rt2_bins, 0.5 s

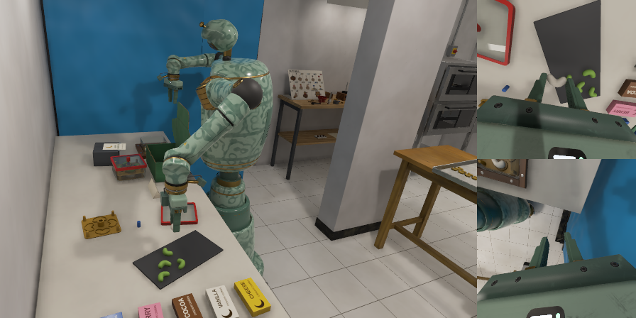R 422 -339 220, 1 0 -100, 88 -48 0, 31. L 65 623 91, 0 2 -100, -49 87 2, 38. Base. Camera -213 1455 715, 11 -91 -40, -98 -16 10

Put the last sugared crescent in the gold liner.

0 128 128 128 128 128 128 183 204 78 133 128 128 57 171 128 128 128
